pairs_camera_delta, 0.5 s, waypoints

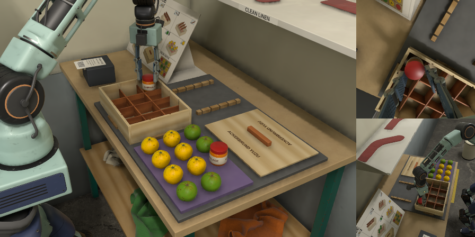R -108 -157 1344, 0 84 54, 96 16 -25, 48. Base. Camera 700, 0 -84 -54

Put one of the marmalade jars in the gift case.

position x=+0 y=+25 z=+16 rotation rx=+0.4 ry=+0.1 rz=-0.2 grip=+15 | base forward=+0 left=+0 turn_left=+0.0
